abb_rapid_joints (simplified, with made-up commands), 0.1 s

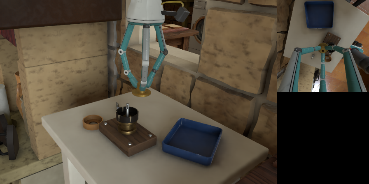R joints 130 31 -122 115 111 -68 -99, 552 -96 894, -1 0 -100, -99 15 1, 15, tips 0 -14 199, 12 7 199, -13 7 199. Torso joints 253. Base. Camera 162 -511 1130, 62 67 -41, 75 -66 4
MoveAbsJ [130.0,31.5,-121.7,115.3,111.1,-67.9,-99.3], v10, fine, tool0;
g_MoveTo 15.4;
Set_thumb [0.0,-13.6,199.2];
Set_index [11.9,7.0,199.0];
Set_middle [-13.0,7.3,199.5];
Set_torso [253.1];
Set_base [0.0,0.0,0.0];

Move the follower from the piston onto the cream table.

MoveAbsJ [124.3,27.9,-123.0,105.9,109.2,-66.2,-104.2], v400, fine, tool0;
g_MoveTo 1.0;
Set_thumb [0.0,-2.7,195.7];
Set_index [-2.1,1.0,194.0];
Set_middle [1.7,-1.3,193.7];
Set_torso [254.1];
Set_base [0.1,0.0,0.0];
